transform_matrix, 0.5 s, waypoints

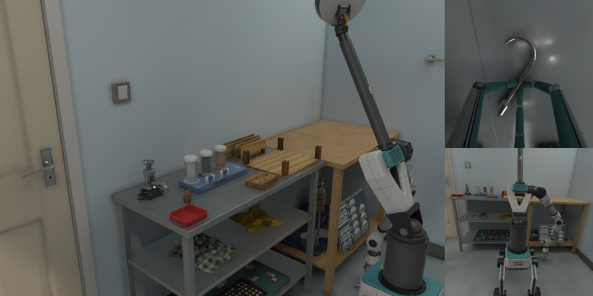R 294 -411 14, 0 0 -100, -85 53 0, 5, tips 0 -11 198, 5 6 197, -5 6 197. Base. Camera -460 1604 1506, 67 -68 -30, -72 -70 -1
matrix: -0.534 -0.846 0.000 0.294 -0.846 0.534 -0.001 -0.411 0.001 -0.001 -1.000 0.014; gripper: 0.005; thumb: 0.000 -0.011 0.198; index: 0.005 0.006 0.197; middle: -0.005 0.006 0.197
base: 0.000 0.000 0.000

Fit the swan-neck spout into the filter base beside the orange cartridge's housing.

matrix: -0.534 -0.846 0.000 0.284 -0.846 0.534 -0.001 -0.417 0.001 -0.001 -1.000 0.070; gripper: 0.000; thumb: 0.000 -0.002 0.195; index: 0.000 0.000 0.194; middle: 0.001 0.000 0.194
